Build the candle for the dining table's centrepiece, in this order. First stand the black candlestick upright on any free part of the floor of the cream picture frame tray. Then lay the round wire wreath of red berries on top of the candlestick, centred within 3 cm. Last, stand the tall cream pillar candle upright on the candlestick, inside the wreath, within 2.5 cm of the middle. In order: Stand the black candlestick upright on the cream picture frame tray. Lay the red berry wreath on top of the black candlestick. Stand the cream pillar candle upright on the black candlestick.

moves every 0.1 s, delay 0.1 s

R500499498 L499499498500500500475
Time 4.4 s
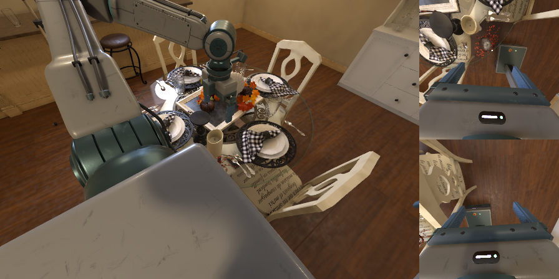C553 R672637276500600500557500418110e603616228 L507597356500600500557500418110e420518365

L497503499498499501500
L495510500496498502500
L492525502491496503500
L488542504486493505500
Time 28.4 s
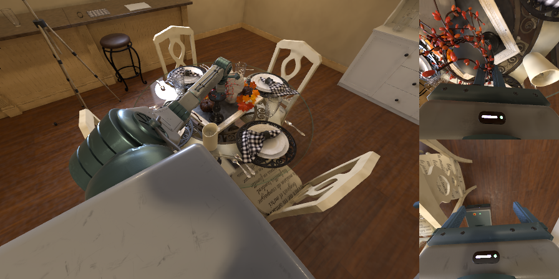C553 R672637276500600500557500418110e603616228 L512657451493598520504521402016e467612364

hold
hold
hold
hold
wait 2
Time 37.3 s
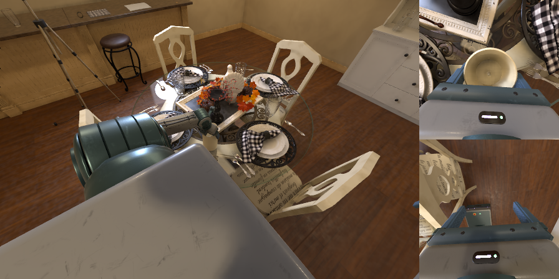C553 R672637276500600500557500418110e603616228 L502689407521593531583500444091e418619340

hold
L500492499
L501484501
L503468504501499500500
L505453507501497500500
L506437511501494500500
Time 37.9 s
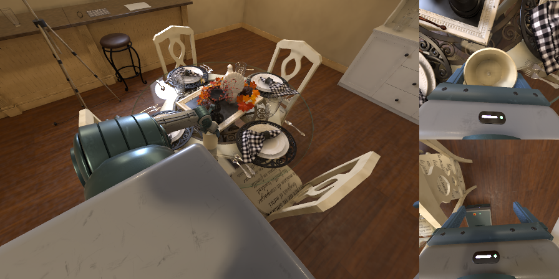C553 R672637276500600500557500418110e603616228 L503685408520593531583500444091e417617341

L507429515500492500500
L507426520500490500500
L507426525500489499500
L507428529500488499500
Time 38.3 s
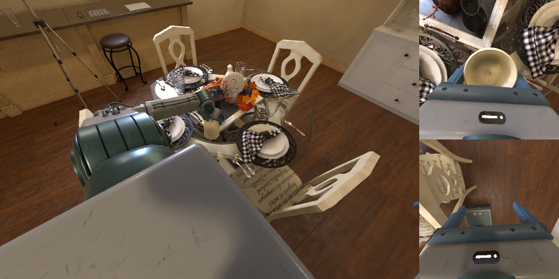C553 R672637276500600500557500418110e603616228 L505664413518593532588500452091e416605351

L507429533500488499500
L507431537501487500500
L507433540501487500500
L507436544501486500500
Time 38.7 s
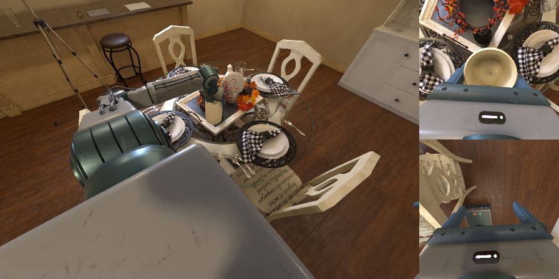C553 R672637276500600500557500418110e603616228 L507643424513593534593500464091e420595360

L507439546501487500500
L506442550501487500500
L506445552501488500500
L507449555501488500500
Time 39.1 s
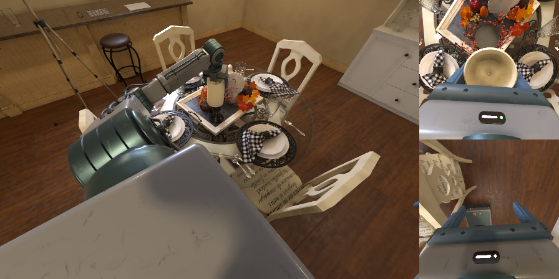C553 R672637276500600500557500418110e603616228 L509625440508593536598500478091e434598365

L507454557501489500500
L507466555501491500500
L506479549501493500500
L505497534501495500500
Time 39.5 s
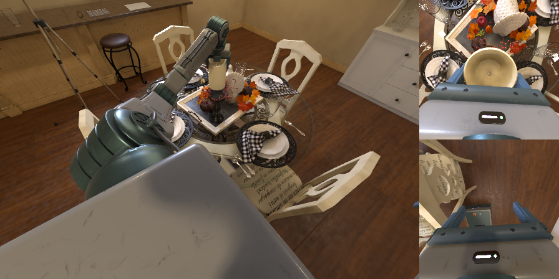C553 R672637276500600500557500418110e603616227 L511613456504593536599500488091e455598371

L503511520
L501516508
L499515501
L499509498
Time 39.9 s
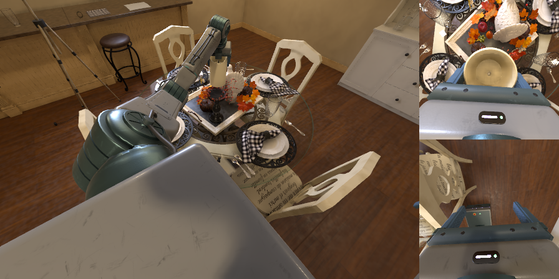C553 R672637276500600500557500418110e603616227 L512616466503593537600500493091e465596373

hold
hold
hold
hold
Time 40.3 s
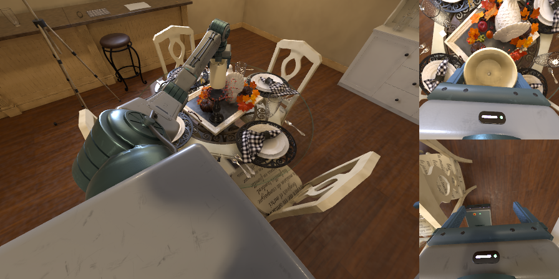C553 R672637276500600500557500418110e603616227 L513618466502593537600500493091e465597373

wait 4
L499496496
hold
hold
hold
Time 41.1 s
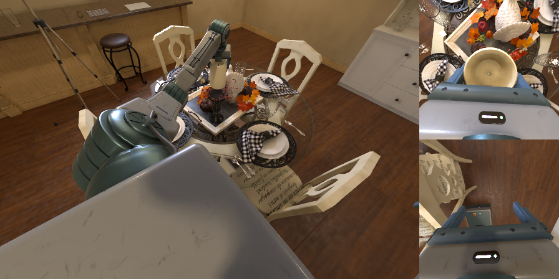C553 R672637276500600500557500418110e603616227 L512618466502593537600500493091e465598372

L499500498
L499506498
L499516498
L499524498
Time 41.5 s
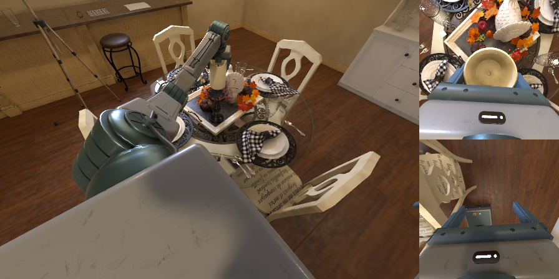C553 R672637276500600500557500418110e603616227 L512620466502593537600500493091e465598372

L499528498
L499527497
L499521497
L499512497
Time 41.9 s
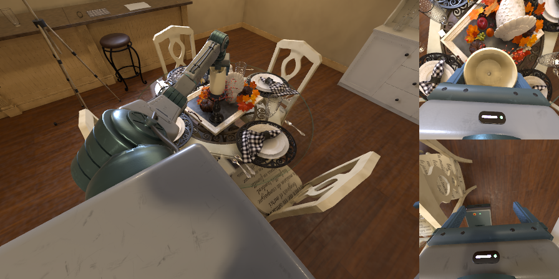C553 R672637276500600500557500418110e603616227 L512630466502593537600500493091e464601371

L499504497
L499500497
hold
hold
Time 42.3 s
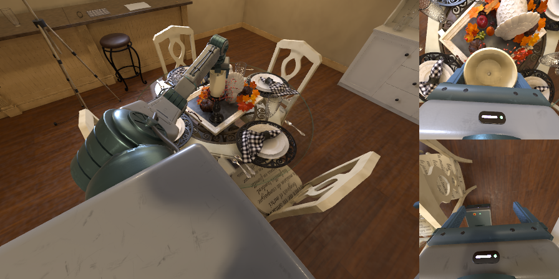C553 R672637276500600500557500418110e603616227 L512633466502593537600500493091e464602370

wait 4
L500495497
hold
hold
L501497497
L501499497
L501501497
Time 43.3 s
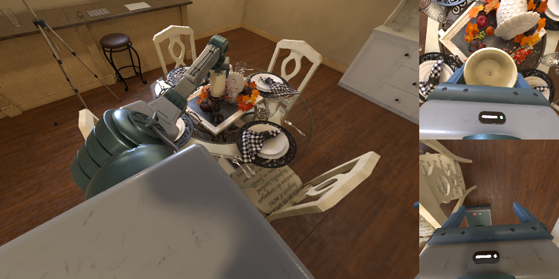C553 R672637276500600500557500418110e603616227 L512633466502593537600500493091e464602370

L500503497
L500504497
L500504497
L500503497
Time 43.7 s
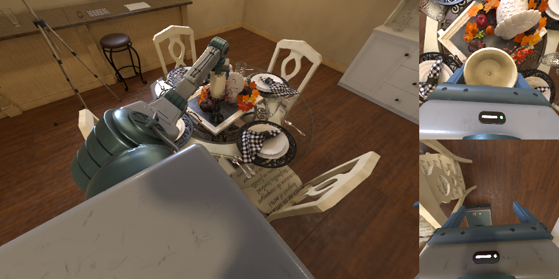C553 R672637276500600500557500418110e603616227 L513635466502593537600500493091e464603369

L499503497
L499502497
hold
L500496497
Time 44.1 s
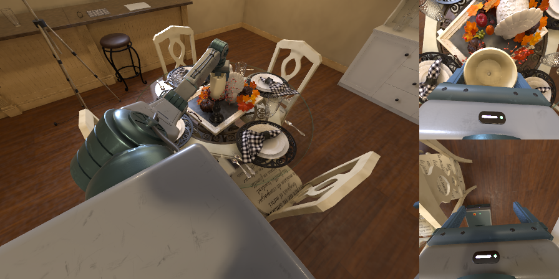C553 R672637276500600500557500418110e603616228 L513637466503593537600500493091e465604369

hold
L500496498
hold
hold
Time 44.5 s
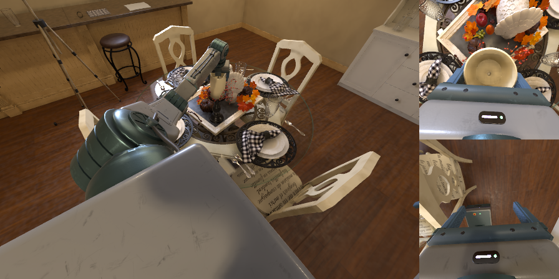C553 R672637276500600500557500418110e603616227 L513637466502593537600500493091e465604369

hold
L499497498501500500519
hold
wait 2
L499497498
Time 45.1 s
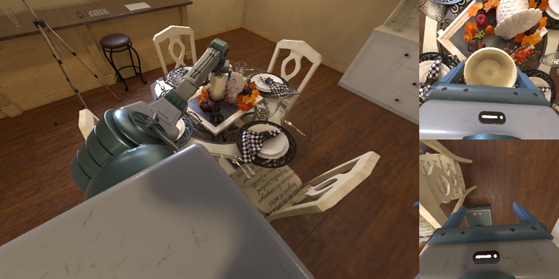C553 R672637276500600500557500418110e603616228 L513636466503593538600500493110e464604369

L500494497
L500487494
L499477489
L498467485
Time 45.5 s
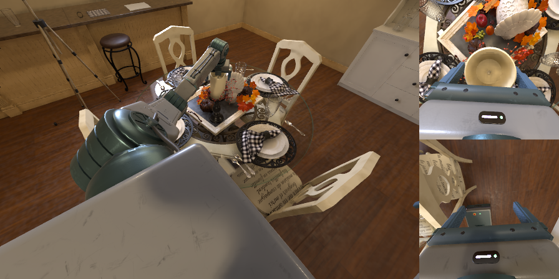C553 R672637276500600500557500418110e603616228 L513635466502593538600500493110e464604369

L498457480
L497452474
L497451464
L497454455
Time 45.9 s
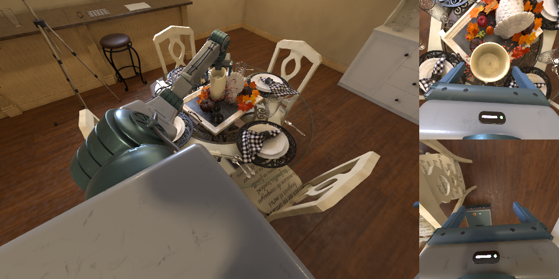C553 R672637276500600500557500418110e603616228 L512624461502592538600500493110e460602370

L497463446
L496473444
L496484450499500500500
L497491462
